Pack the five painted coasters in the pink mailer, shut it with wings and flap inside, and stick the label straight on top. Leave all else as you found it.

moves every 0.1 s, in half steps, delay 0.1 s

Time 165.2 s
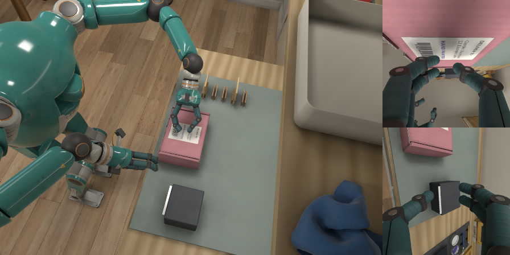C558 R479706340570571512571432485040t500471645i512528646m488528646e384664282 L505730392491569429597491479021t500519645i512481647m488481647e477685500

R501502497 L478516505
L488518502
L494516500
L498508501
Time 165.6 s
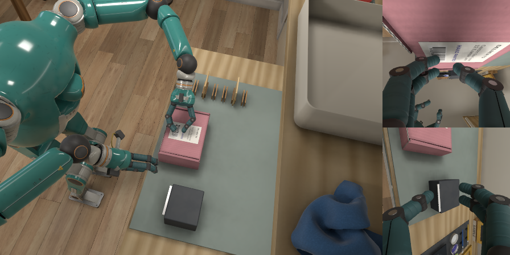C558 R479706340570571512571432485040t500471645i512528646m488528646e384664282 L502732393491569428597491480020t500519645i512483646m488481647e476686502

L498494501
L500474500
L501452510t500508500i500491500m500492499
L501444531t500510500i500490500m500491500
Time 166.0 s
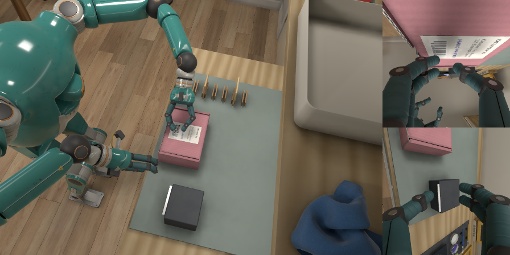C558 R479706340570571512572432485040t500471645i512528646m488528646e384664282 L502727394491569428598491480024t500521646i512480647m488480647e476683503

L504444558m500492500
L506448580
L509450594
L510448598
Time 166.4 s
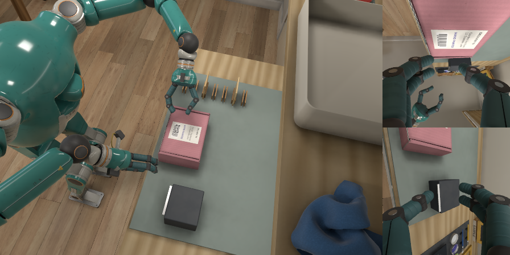C558 R479706340570571512571432485040t500471645i512528646m488528646e384664282 L503715410492569428597491480040t500529646i512472647m488472647e470677516

L507448596
L508452592
L508460577
L505470555
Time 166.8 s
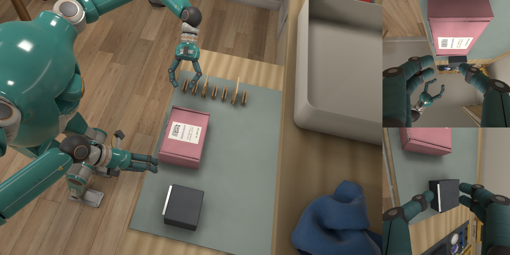C558 R479706340570571512571432485040t500471645i512528646m488528646e384664282 L505705429491569428597491479040t500529646i512472647m488472647e462673527

L502484533
L502494514
hold
hold
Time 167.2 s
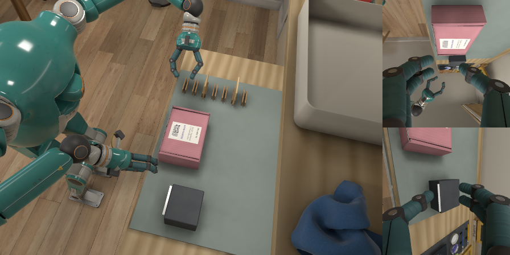C558 R479706340570571512571432485040t500471645i512528646m488528646e384664282 L505702433491569428597491479040t500529646i512472647m488472647e460672529

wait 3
R498500501
hold
R498500501
hold
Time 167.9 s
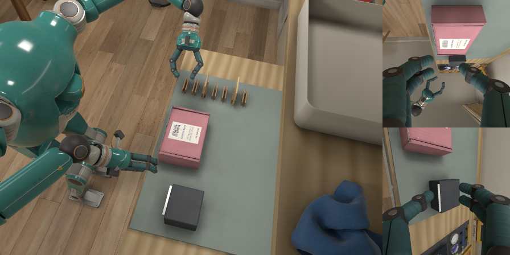C558 R479706340570571512571432485040t500471645i512528646m488528646e384664282 L505702433491569428597491479040t500529646i512472647m488472647e460672529

hold
hold
hold
hold
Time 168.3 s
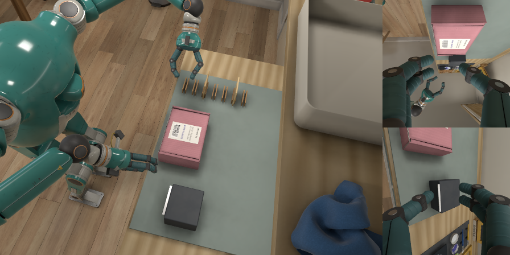C558 R479706340570571512571432485040t500471645i512528646m488528646e384664282 L505702433491569428597491479040t500529646i512472647m488472647e460672529

hold
hold
hold
hold
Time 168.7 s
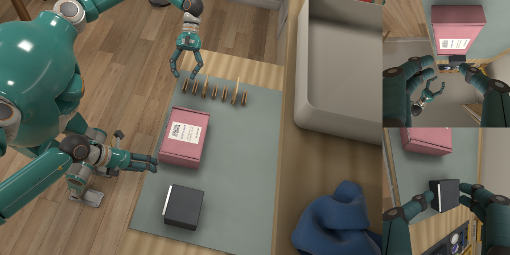C558 R479706340570571512571432485040t500471645i512528646m488528646e384664282 L505702433491569428597491479040t500529646i512472647m488472647e460672529

done
